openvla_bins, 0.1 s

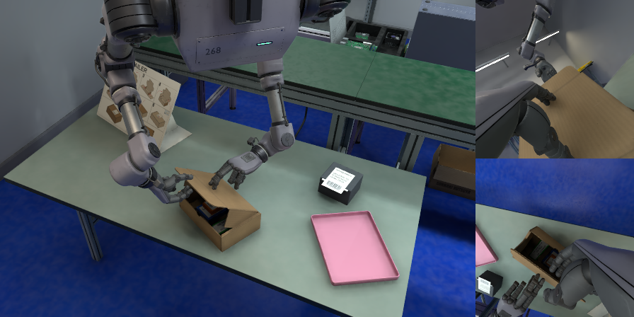R -148 76 1268, 76 -23 61, -18 83 53, 31, tips 15 24 125, 23 70 125, 5 70 125, -11 40 66, -27 38 60. L -40 88 1396, -46 85 25, 62 11 77, 96, tips 15 12 123, 26 -106 124, 5 -106 126, -11 -40 66, -27 -38 59. Base. Camera 1112, 1 -76 -65

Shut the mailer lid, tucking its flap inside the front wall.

131 129 133 128 128 128 60 128 130 128 127 126 128 128 127 128 128 128 128 128 128 128 128 128 128 128 128 128 255 128 128 128 128 128 128 128 128 128 128 128 128 128 128 128 128 128 128
